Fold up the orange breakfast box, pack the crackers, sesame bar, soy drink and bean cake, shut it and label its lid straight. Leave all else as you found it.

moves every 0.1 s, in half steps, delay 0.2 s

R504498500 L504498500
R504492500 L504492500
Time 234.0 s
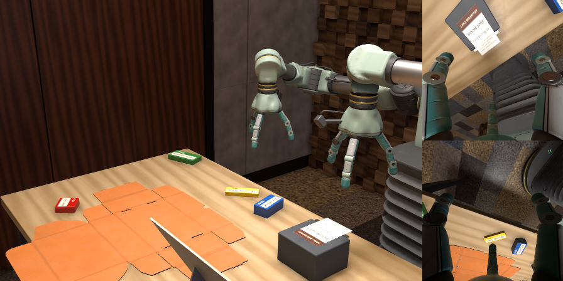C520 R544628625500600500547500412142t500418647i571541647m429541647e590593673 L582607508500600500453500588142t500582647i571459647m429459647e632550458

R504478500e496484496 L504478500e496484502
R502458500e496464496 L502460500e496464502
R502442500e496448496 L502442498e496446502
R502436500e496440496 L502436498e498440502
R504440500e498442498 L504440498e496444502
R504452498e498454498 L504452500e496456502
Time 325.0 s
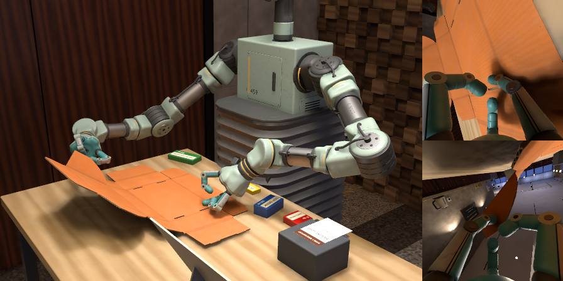C520 R409631582523505403572432513009t500500646i517509608m484510609e452631681 L496657566429568516563552557011t500498645i516490608m483490609e595602518

R536470529478472541500 Lt500530511
R538472530479472542500 Lt500530511
R539474531481472543500
R541476532481472543500 Lt500531511
R543478532482474545500
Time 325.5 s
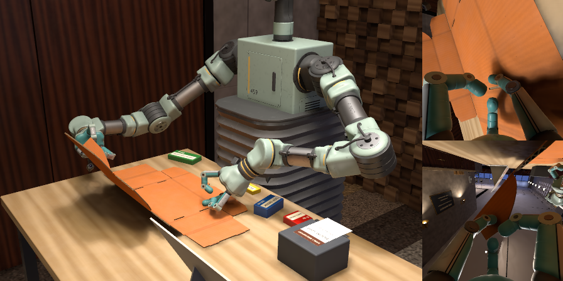C520 R415626587538499408582454534010t500501646i517509608m484510609e449628682 L496657566429568516563552557010t500499646i516490608m483490609e595602518

R545482533485476544500
R547486535487476546500t500502500 Lt500530509
R547490535487476546500t500501500 Lt500529509
R547496535487474546500
R547498535485470544500 Lt500530509
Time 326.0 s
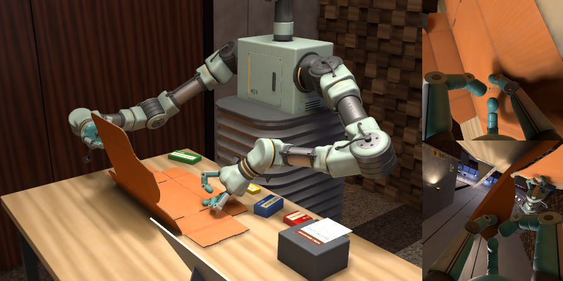C520 R424622594554504416584488553010t500501646i517509608m484510609e447626687 L496657566429568516563552557010t500499647i516490608m483490609e595602518

R545502533485468542500t500501499
R545504533483466540500 Lt500531510
R543506532484466539500t500500499 Lt500529510
R542508531487468538500e489484504
R531508522492476527500 Lt500529510
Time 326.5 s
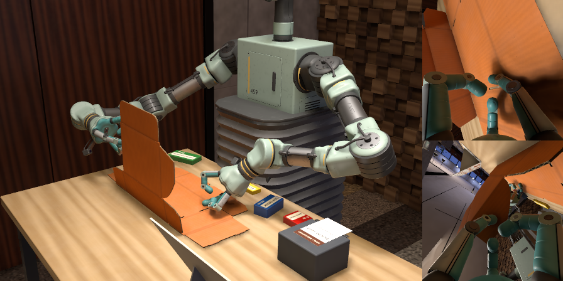C520 R433622601567514427571517569010t500501646i517509608m484510609e445623691 L496657566429568516563552557010t500499646i516490608m483490609e595602518

hold
hold
R503498502500498503500t500500501
hold
R503498500
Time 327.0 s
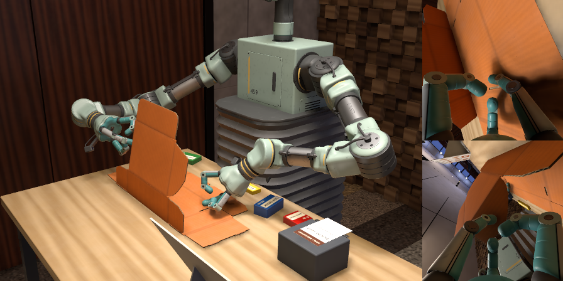C520 R438624605573520435558530576009t500500646i517509608m484510609e444621692 L496657566429568516563552557010t500499646i516490608m483490609e595602518

hold
R506500499500498503500
R513504506498488512500
R524510514496478525500
R534516522494472533500 Lt500528509
R538518526493470541500
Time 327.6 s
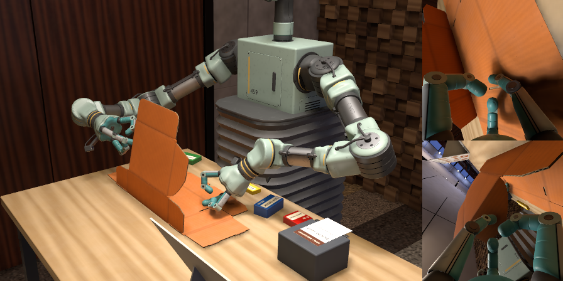C520 R438624605574522436557531577010t500500647i517509608m484510609e443620692 L496657566429568516563552557010t500499646i516490608m483490609e595602518

R540524530494470543500
R542528531492472545500t500500499
R542534531489474545500 Lt500527510
R540534527489478543500
R529526521489482533500 Lt500526510
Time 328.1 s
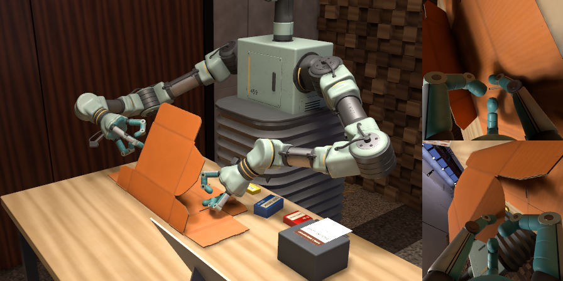C520 R445629610577539450531546583009t500500647i517509608m484510609e441617695 L496657566429568516563552557010t500500645i516490608m483490609e595602518

R517514511
R498496499501500498500t500501500
R484482488508510481500
R473470479511518467500
R467466474510522459500
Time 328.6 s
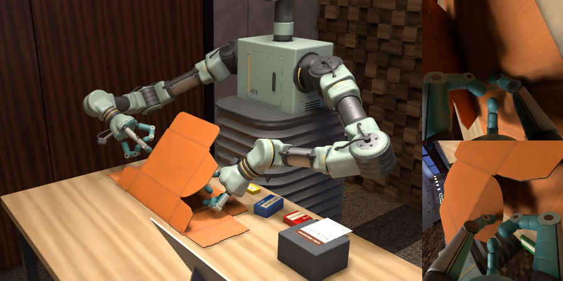C520 R450633614573551455513555583009t500500646i517509608m484510609e442616700 L496657566429568516563552557010t500499645i516490608m483490609e595602518

R464466471509524456500
R462468470508526455500t500499501 Lt500526511
R462472470506530457500 Lt500525511
R463476473508532458500t500499501 Lt500526511
R463480473507534459500 Lt500527510
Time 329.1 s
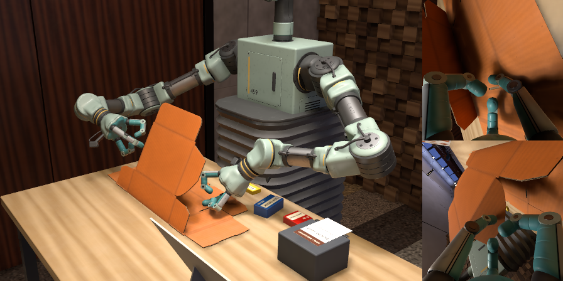C520 R444628610577537448534544583010t500501646i517509608m484510609e441617694 L496657566429568516563552557010t500499645i516490608m483490609e595602518

R461482472507534459500 Lt500528510
R461486469510536459500t500499500
R459488468514534460500e518526484
R459490468517534460500e517526482
R458492466517532460500 Lt500529510e492504501
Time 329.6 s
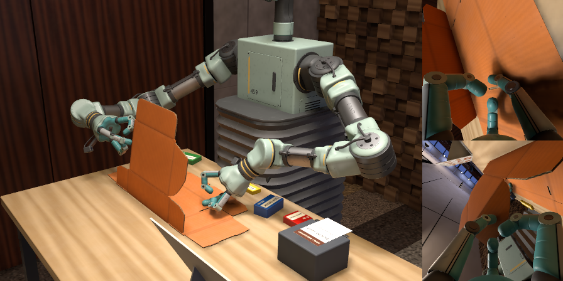C520 R436623604572519434561527574009t500500647i517509608m484510609e444621692 L496657566429568516563552557011t500498646i516490608m483490609e595602518

R458496466515530458500
R458500466515528456500
R457504464513526454500t500501500
R456508462512526456500
R450514457510524465500 Lt500530510
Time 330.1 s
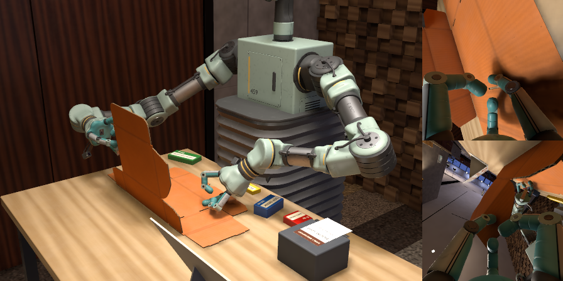C520 R427622596559507420581497559010t500499647i517509608m484510609e446625688 L496657566429568516563552557011t500499646i516490608m483490609e594601518

R440520457509522476500 L503516502
R433520475507520488500 L502498501501498496500
R429518502507520498500 L502478501501496496500
R430510539506518502500 L503458502t500528509
R435504563505516504500 L505446507501496498500t500525507
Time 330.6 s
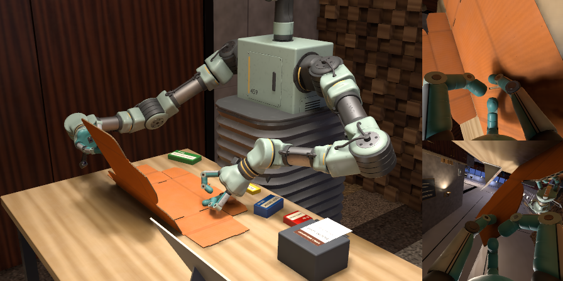C520 R416624588547501412586474545009t500500647i517509608m484510609e446624680 L496656566429569515563552558010t500500647i516490608m483490609e594601518

R454496558503512502500 L505454507t500518504
R474496538 Lt500500499
Lt500478494
Lt500476493
L500496500t500480493
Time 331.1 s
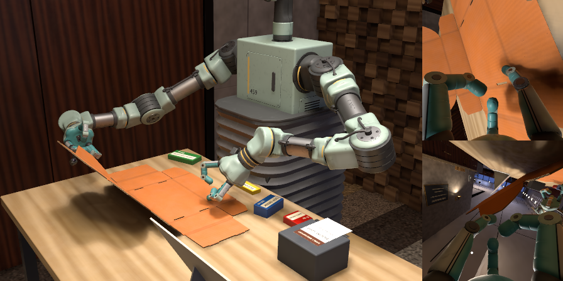C520 R404626596538504408590474536009t500500647i517509608m484510609e444620685 L496649566429569514562551559028t500528656i516490608m483490609e594597517

Lt500490495
hold
Lt500498499
hold
R503496502
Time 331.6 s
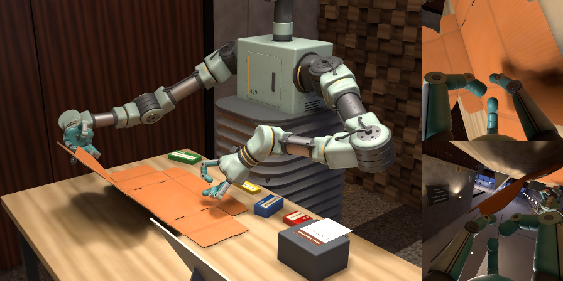C520 R404626597537504407590474535009t500500647i517509608m484510609e444620685 L496648566429569514562551559010t500500646i516490608m483490609e594597517

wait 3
R535504507503496522500 L492498501501500496500
R567510512505494545500 L483498499500500490500
R599518517507488565500e535554579 L471496498500500487500
R618520522507484577500e535550581 L465496495500500484500
R629522521508478583500 L463498496501500483500
R633522522508472586500 L462498493501500483500
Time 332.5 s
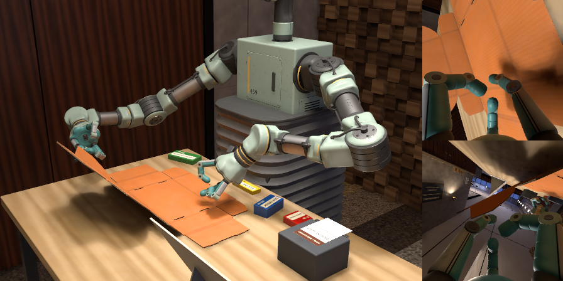C520 R411628598538513409592489537009t500500647i517509608m484510609e446625692 L494649566432572514564549560010t500500647i516490608m483490609e590596517

R636524522508466586500 L461498494501500483500
R639524521508462586500 L461496494501500483500e433468500
R639524521508458583500 L461496494499500482500
R639524521510452580500 L460496496499498482500
R636526522510448577500 L460496496499498482500
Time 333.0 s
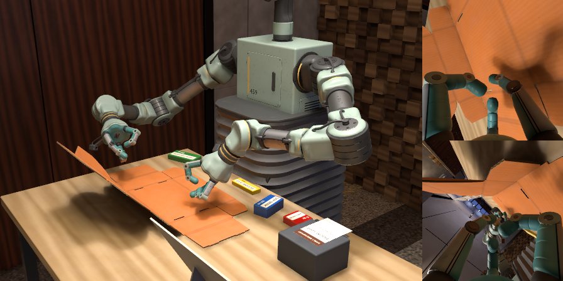C520 R436634602538541417576536553009t500500647i517509608m484510609e451629707 L486649565440579515569541560010t500500647i516490608m483490609e578591516

R636526522511444576500 L461498494499500482500
R636526522512442571500 L461498494501500483500
R637526520514438570500 L461498494501500483500
R636526522514434565500 L461498494501500483500
R636526519515430561500 L461496494499500482500
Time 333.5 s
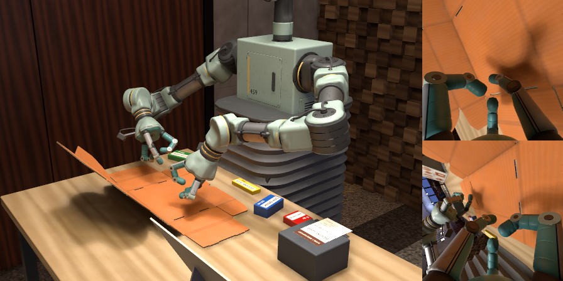C520 R462640606535566434527560575009t500500647i517509608m484510609e448625711 L479649563451586515573532560010t500500647i516490608m483490609e566586517

R636526519516428557500 L461498494499498482500
R636526519517426552500 L461498494499498482500
R613522519516436544500 L467498497500498484500
R573512515 L478496498500500490500
R537504509506478515500
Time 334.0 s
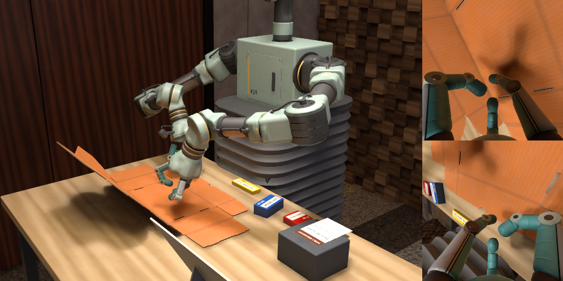C520 R489647610529585457466551579009t500500647i517509608m484510609e442618695 L471649562462591515576522561010t500500647i516490608m483490609e554582521

R513500506
hold
hold
hold
hold
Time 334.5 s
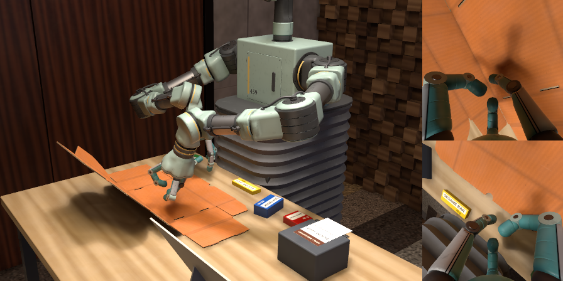C520 R498649612525591466446542573009t500500647i517509608m484510609e441615684 L468649562466593515577519561010t500500647i516490608m483490609e550580522

hold
R500498500
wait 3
R503510500 L503514500
R503520500e511522506 L503530500500502500500
R504530498e512526507 L504540501
R502532497 L504538501
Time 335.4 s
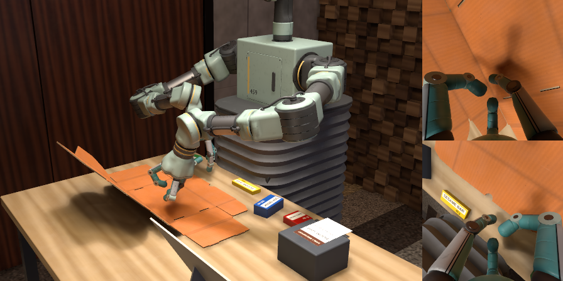C520 R497650612525591466446542573009t500500647i517509608m484510609e441615684 L468650562466593515577519561010t500500647i516490608m483490609e550581522

R502532497 L502534501
R502530497 L502530501
R503522500 L502528501
L503532500
R500506500 L500530497t500504503
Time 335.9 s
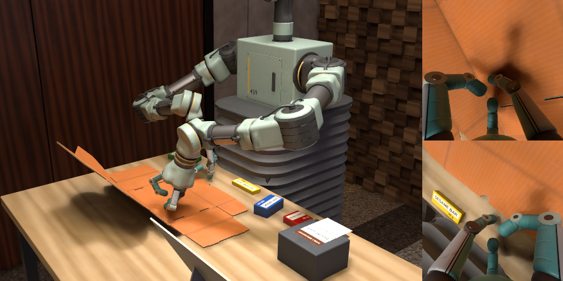C520 R498656611525591466446542573009t500500647i517509608m484510609e443619685 L468657562466593516578519560012t500497645i516490608m483490609e550585523

L501526496t500506504
Lt500510507
L501520496500500497500t500511508
Lt500513509
Lt500514510
Lt500516510
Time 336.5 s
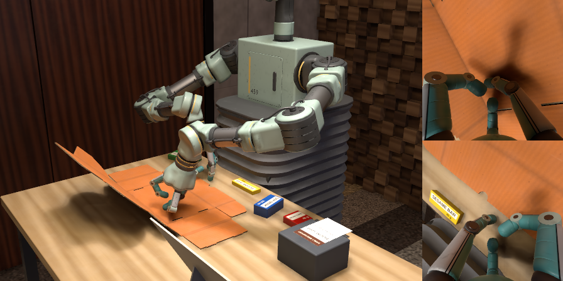C520 R498657611525591466446542573009t500500647i517509608m484510609e444620686 L469658562465592515578520560016t500491640i516490608m483490609e550587523

R493502492500502500500 Lt500517511
R489502488 Lt500518511
R484502482500504500500 Lt500520512
R482502481500504500500 L501522496
R482504481500504500500t500499500 Lt500521512
R484504485500504500500 Lt500522512
R489504488t500499500 Lt500524512
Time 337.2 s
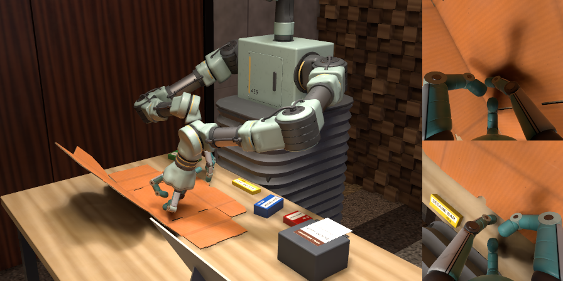C520 R496657609525591465447543573010t500500647i517509608m484510609e443620686 L468658562464592515578520560015t500492641i516490608m483490609e550587523

R492502491 Lt500525513
R491498493 Lt500526513
R491492493 Lt500528513
R491486493 Lt500528513
R493478492 Lt500529513
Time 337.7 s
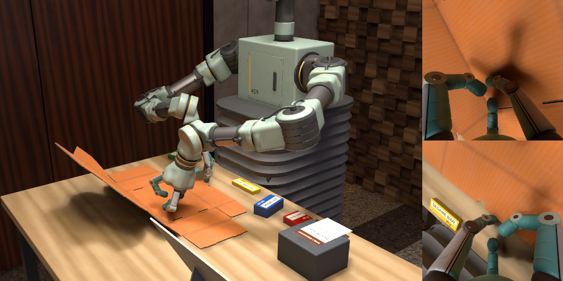C520 R495657608525591466448543574010t500501646i517509608m484510609e443620685 L468657562464592515578521560014t500493643i516490608m483490609e550587523

R493472492t500497502
R493468492 Lt500530513
R490468490
R489466488t500497502
R489466491501500498500t500499501 Lt500534512
